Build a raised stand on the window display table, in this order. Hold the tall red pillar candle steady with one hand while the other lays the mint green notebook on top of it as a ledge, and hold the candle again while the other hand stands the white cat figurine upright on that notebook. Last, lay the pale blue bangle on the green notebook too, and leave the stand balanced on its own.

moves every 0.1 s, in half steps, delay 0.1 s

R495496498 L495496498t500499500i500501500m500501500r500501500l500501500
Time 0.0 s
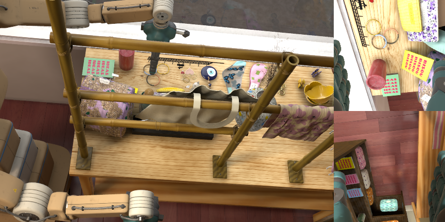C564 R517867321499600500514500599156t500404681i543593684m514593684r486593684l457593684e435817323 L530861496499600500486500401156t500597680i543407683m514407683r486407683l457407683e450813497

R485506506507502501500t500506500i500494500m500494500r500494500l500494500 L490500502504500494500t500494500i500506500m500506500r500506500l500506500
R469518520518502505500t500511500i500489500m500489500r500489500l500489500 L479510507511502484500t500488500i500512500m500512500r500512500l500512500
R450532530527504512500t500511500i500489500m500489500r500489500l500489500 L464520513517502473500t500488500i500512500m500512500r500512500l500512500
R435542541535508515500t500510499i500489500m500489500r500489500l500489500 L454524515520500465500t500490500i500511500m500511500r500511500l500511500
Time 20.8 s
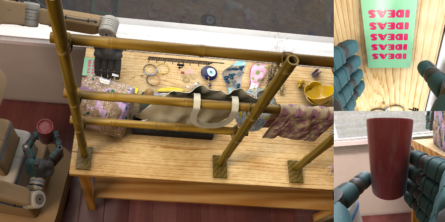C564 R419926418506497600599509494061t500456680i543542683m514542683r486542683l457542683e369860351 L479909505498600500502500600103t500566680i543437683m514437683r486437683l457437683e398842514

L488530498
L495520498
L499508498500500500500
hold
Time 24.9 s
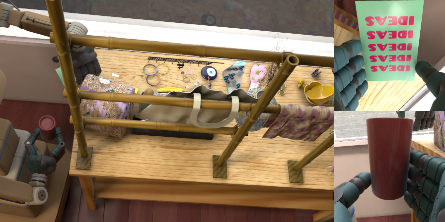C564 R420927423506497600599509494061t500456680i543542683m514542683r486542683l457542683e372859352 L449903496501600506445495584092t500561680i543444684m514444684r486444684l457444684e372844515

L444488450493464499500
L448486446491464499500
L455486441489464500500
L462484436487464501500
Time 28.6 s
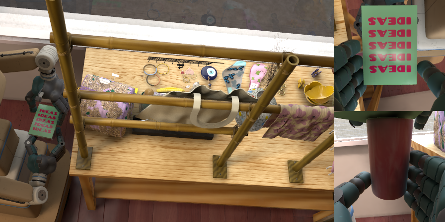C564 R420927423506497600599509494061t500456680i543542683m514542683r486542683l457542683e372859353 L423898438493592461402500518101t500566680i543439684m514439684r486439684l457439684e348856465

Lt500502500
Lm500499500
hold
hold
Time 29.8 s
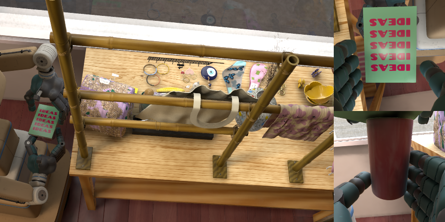C564 R420927423506497600599509494061t500456680i543542683m514542683r486542683l457542683e372859353 L423895438497592461402505518111t500570680i543433684m514433684r486433684l457433684e346855466

L499470509498500490500
L499478507499500494500
hold
L497496499
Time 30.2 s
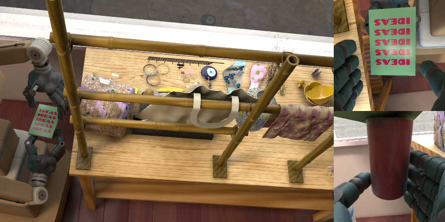C564 R420927423506497600599509494061t500456680i543542683m514542683r486542683l457542683e372859353 L423889440504592460402512517111t500570680i543433684m514433684r486433684l457433684e343854471

hold
hold
hold
hold
L497498497
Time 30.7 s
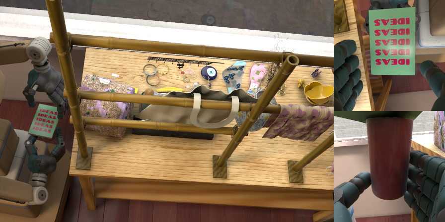C564 R420927423506497600599509494061t500456680i543542683m514542683r486542683l457542683e372859353 L423889440504592460402512518111t500570680i543433684m514433684r486433684l457433684e343854471

hold
hold
hold
L508494523498494496500t500494500i500505500m500505500r500505500l500505500
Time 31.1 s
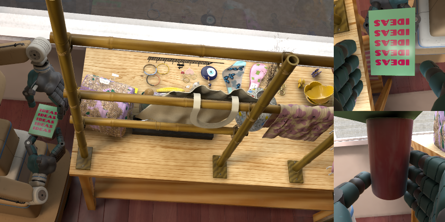C564 R420927423506497600599509494061t500456680i543542683m514542683r486542683l457542683e372859353 L423889440504592460402512518111t500570680i543433684m514433684r486433684l457433684e343854471

R499494498502500499500 L516492547499486494500t500488500i500511500m500511500r500511500l500511500
L522494567500478489500t500487500i500512500m500512500r500512500l500512500
R500496500504500498500 L525500572502474484500t500487500i500512500m500512500r500512500l500512500
R497498499504500500500 L521502569501470482500t500488500i500512500m500512500r500512500l500512500
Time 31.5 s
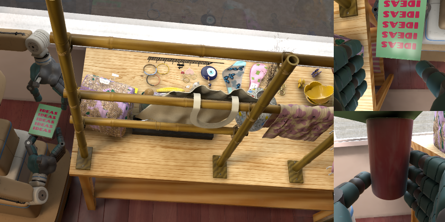C564 R420926423506496600599508494061t500456680i543542683m514542683r486542683l457542683e373859352 L427889451514591462402517506091t500561680i543444684m514444684r486444684l457444684e342849492

R498498494504500500500t500522496i500487497m500487497r500487497 L519502559501466482500t500488500i500512500m500512500r500512500l500512500
R498498494504500498500 L517502554501464482500t500488500i500512500m500512500r500512500l500512500
R498496496504500498500 L515500550502464484500t500488500i500512500m500512500r500512500l500512500
L516498547502464484500t500488500i500512500m500512500r500512500l500512500
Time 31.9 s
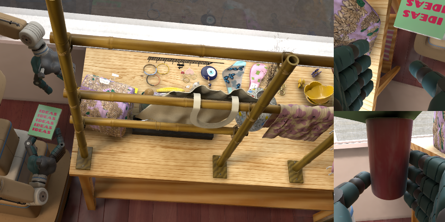C564 R420927422506493600600508494061t500455680i543541683m514541683r486541683l457541683e380858351 L433890465535588469407530479062t500547680i543459684m514459684r486459684l457459684e332832513

L517496545502462484500t500488500i500505500m500505500r500505500l500505500
L519494544501462487500t500495500i500505500m500505500r500505500l500505500
L521490543499462487500t500495500
L526488541498464486500t500498500
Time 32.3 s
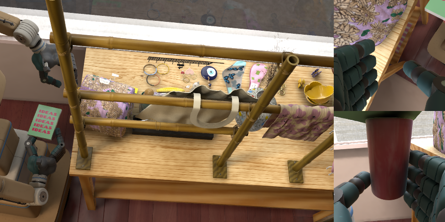C564 R420927422506493600600508495061t500455680i543541683m514541683r486541683l457541683e380858351 L437889474548585479417537458047t500539680i543466684m514466684r486466684l457466684e328828514

L533488540498464486500t500493498i500504499m500504499r500504499l500504499
L543484540498464486500t500499500i500501500m500501500r500501500l500501500
L555478542498462486500t500495499i500502499m500502499r500502499l500502499
L569474544500464485500t500500501i500499500m500499500r500499500l500499500
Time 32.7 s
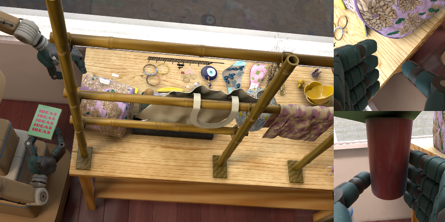C564 R420927422506493600600508495061t500455680i543541683m514541683r486541683l457541683e380858351 L447886484561579493437543435041t500536680i543469683m514469683r486469683l457469683e330828516

L583470545503464486500
L592468541503466488500
L596466535502470488500
L601464526498472490500
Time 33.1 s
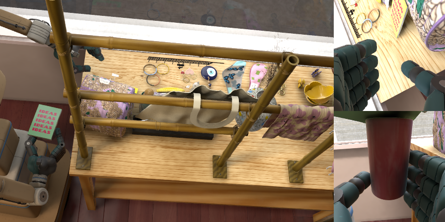C564 R420927422506493600600508495061t500455680i543541683m514541683r486541683l457541683e380858351 L464881493567574507456547423041t500536680i543468683m514468683r486468683l457468683e341834517

L603464521495470493500
L605464511489470496500
L607466500486470497500
L607470491481470497500
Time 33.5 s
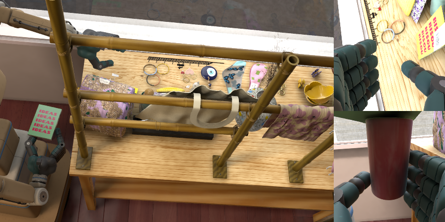C564 R420927422506493600600508495061t500455680i543541683m514541683r486541683l457541683e380858351 L486875497567572516475543413042t500536681i543468683m514468683r486468683l457468683e364842516

L606474483478472499500
L605478476478476501500
L604478475478478501500
L603480471478478501500
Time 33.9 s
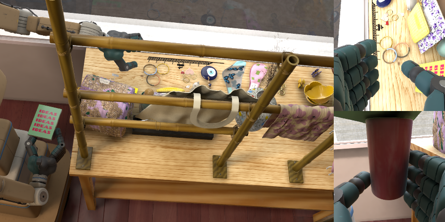C564 R420927422506493600600508495061t500455680i543541683m514541683r486541683l457541683e379858351 L513870493563576517495526404042t500536681i543468683m514468683r486468683l457468683e398846507

L602482469480480500500
L603484466480482500500
L603486466480482500500
L602486465482482499500
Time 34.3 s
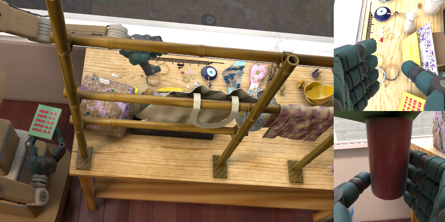C564 R420927422506493600600508495061t500455680i543541683m514541683r486541683l457541683e379858351 L533868487560579515508513401042t500536681i543468683m514468683r486468683l457468683e416843499

L601488465482484499500
L594490466484484498500
L587494469485484496500
L573498473487484495500
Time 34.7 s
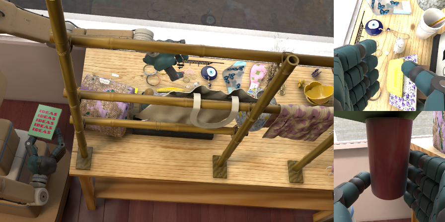C564 R420927422506493600600508495061t500455680i543541683m514541683r486541683l457541683e379858351 L555867481558581512521500402042t500536681i543468683m514468683r486468683l457468683e436835488

R497494499 L563500479488486497500
L550502485489488496500
L536502487492492497500
L516502491497496497500
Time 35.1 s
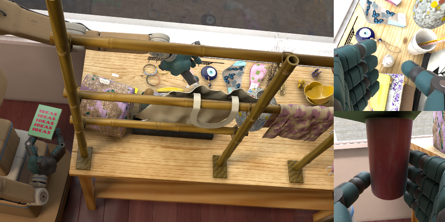C564 R420927422506493600600508495061t500455680i543541683m514541683r486541683l457541683e379858351 L569869477558581510531491405042t500536681i543468683m514468683r486468683l457468683e448825480

hold
hold
hold
hold
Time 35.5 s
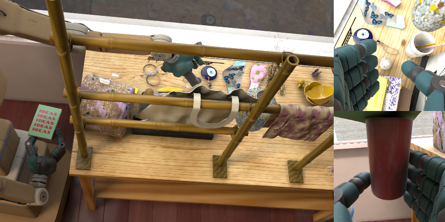C564 R420927422506493600600508495061t500455680i543541683m514541683r486541683l457541683e379858351 L570869476558581510531489406042t500536681i543468683m514468683r486468683l457468683e449823478

hold
R497500499e521500498 L497502499
R497514499e521514498 L497514499e508508494
R499528498e521530498 L497530499e508526494
R499538498e527534497 L496540500e507534495
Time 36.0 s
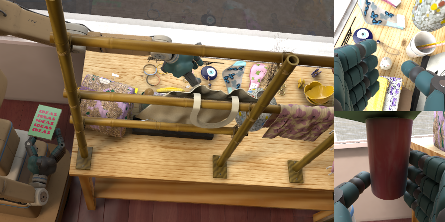C564 R420929423506493600600508495061t500455680i543541683m514541683r486541683l457541683e381859351 L570871476558580510531489406042t500536681i543468683m514468683r486468683l457468683e449825478

R497534499e517538499 L496536500e507534497
R499522498502500499500e486538504 L497522499e509528496
R497506499
L495494498
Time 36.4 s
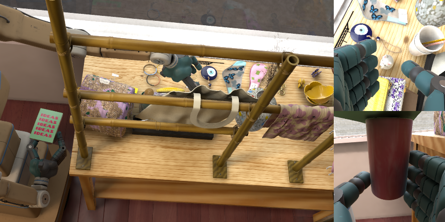C564 R420937422506492600600508495061t500455680i543541683m514541683r486541683l457541683e382867350 L570880476558581510531490406042t500536681i543468683m514468683r486468683l457468683e449833478

hold
hold
hold
L506514499
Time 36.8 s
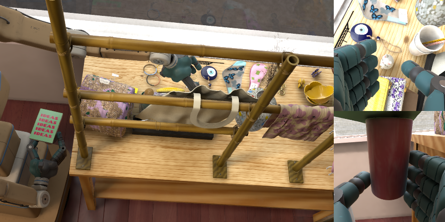C564 R420937423506492599600508495061t500455680i543541683m514541683r486541683l457541683e381868351 L570879476558580510531490406042t500536681i543468683m514468683r486468683l457468683e449834478

L513532501
L518548501501500502500
L518550501
L513548501
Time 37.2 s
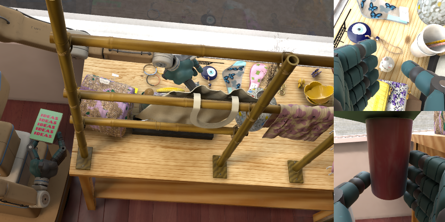C564 R420937422506492599600508495061t500455680i543541683m514541683r486541683l457541683e381868351 L574888477558581510531490406042t500536681i543468683m514468683r486468683l457468683e454829474

L506542499
L499532498
L495524498
L493510499
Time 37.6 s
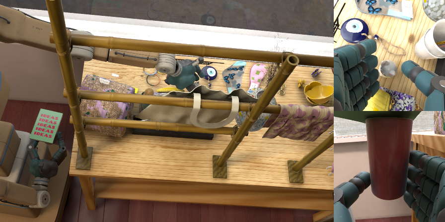C564 R420937422506492600600508495061t500455680i543541683m514541683r486541683l457541683e381868351 L576898477558581510531490406042t500536681i543468683m514468683r486468683l457468683e457825471

hold
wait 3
Lt500497499i500502500m500502500r500502500l500502500
Lt500494499i500504500m500504500r500504500l500504500
Lt500495500
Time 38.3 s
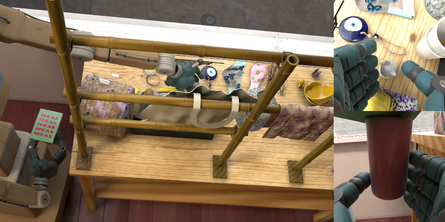C564 R420937422506492599600508495061t500455680i543541683m514541683r486541683l457541683e381868351 L577899477558581510531490406041t500536681i543468683m514468683r486468683l457468683e457824470

R497494499 Lt500495500i500504500m500504500r500504500l500504500
Lt500496500i500504500m500504500r500504500l500504500
Lt500495500i500504500m500504500r500504500l500504500
Li500504500m500504500r500504500l500504500
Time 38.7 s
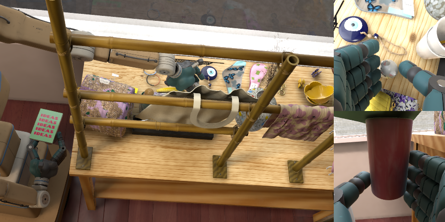C564 R420937423506492599600508495061t500455680i543541683m514541683r486541683l457541683e381868351 L577899477558581510531490406030t500530680i543474683m514474683r486474683l457474683e457824470

Lt500496500i500504500m500504500r500504500l500504500
Lt500496500i500504500m500504500r500504500l500504500
Lt500496500i500504500m500504500r500504500l500504500
Lt500496500i500504500m500504500r500504500l500504500
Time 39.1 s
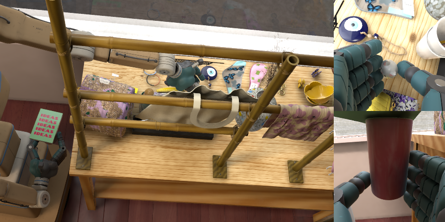C564 R420937422506492599600508495061t500455680i543541683m514541683r486541683l457541683e381868351 L577899477558581510531490406022t500526680i543478683m514478683r486478683l457478683e457824470

Lt500501500i500504500m500504500r500504500l500504500
Lt500501500i500504500m500499500r500499500l500504500
Li500505500m500498500l500505500
hold
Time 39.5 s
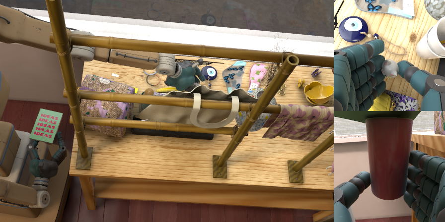C564 R420937422506492599600508495061t500455680i543541683m514541683r486541683l457541683e381868351 L577899477558581511531490406019t500527681i543481683m514481683r486481683l457482683e457824470

hold
hold
Li500505500l500505500
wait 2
Lt500497499i500501500m500501500r500501500l500501500
Lt500492497i500503499m500503499r500503499l500503499
Lt500487495i500505498m500505498r500505498l500505498
hold
